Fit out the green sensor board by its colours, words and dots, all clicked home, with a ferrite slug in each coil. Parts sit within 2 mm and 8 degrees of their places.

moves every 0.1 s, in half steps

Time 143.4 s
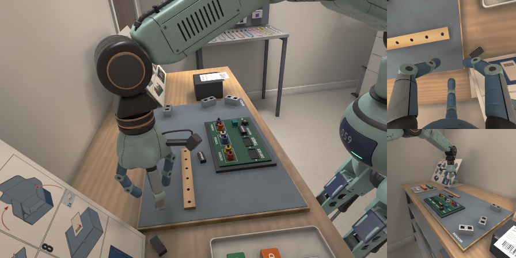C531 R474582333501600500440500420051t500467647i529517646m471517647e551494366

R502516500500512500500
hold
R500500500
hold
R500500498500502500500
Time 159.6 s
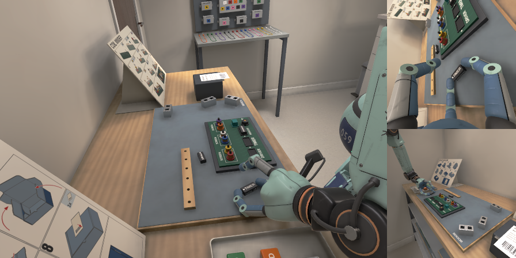C531 R523590345456543579521590463048t500467647i529514646m471514646e575490334

R500498498i503511501m497511501
R500494500494500496500
R500488500487500491500m498508501
R500482504475502490500i501506501
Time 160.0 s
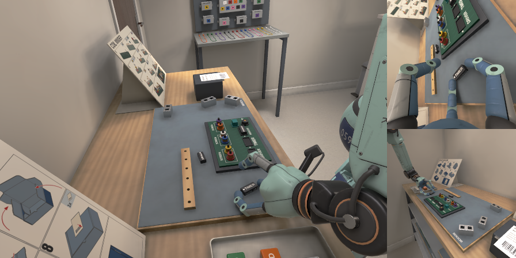C531 R523588345458548577524588458056t500467647i531522647m469522647e575485337

R498478506463506487500i500501501m500502501
R496478506455508486500i498494500m502494500
R495484508451510486500i497493499m503493499
R495486508451514484500i498494499m502494499
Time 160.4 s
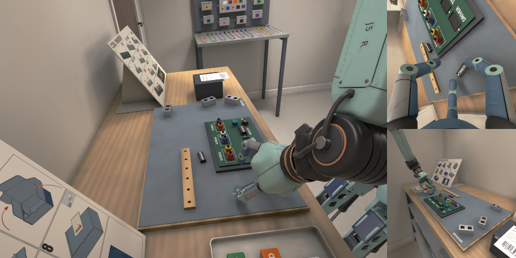C531 R523585345465570562528571436055t500467647i530521647m470521648e577470349

R496486506453516484500
R496492502455520488500
R496496500457524489500
R496498498457524487500
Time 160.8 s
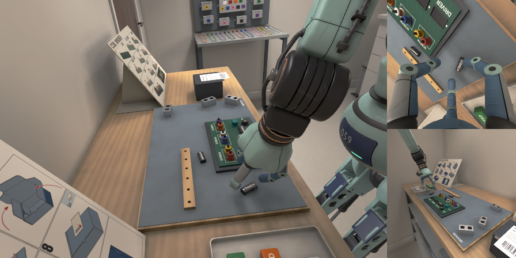C531 R523584345480591538522541412051t500467647i529517647m471517647e578461362

R494500500457526487500
R494500500461526485500
R496500500465524483500
R496500498475518488500
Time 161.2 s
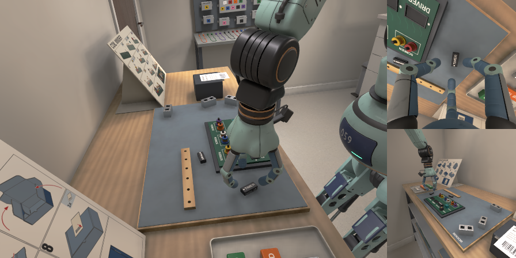C531 R522584344496600508504508400051t500467647i529517647m471517647e576459371

R498500498485512491500
R500500498490506495500
hold
hold
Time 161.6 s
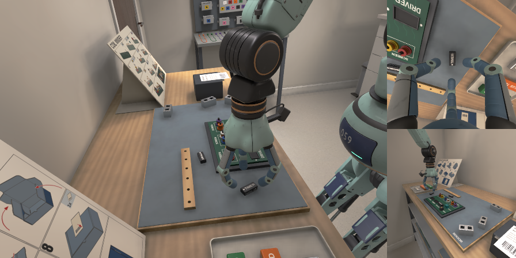C531 R521584344500600500498500400051t500467647i529517647m471517647e575459373

hold
R502518498t500513500i490494500m510494500
R502534498500502500500
R500538498t500513500i489494500m511493500
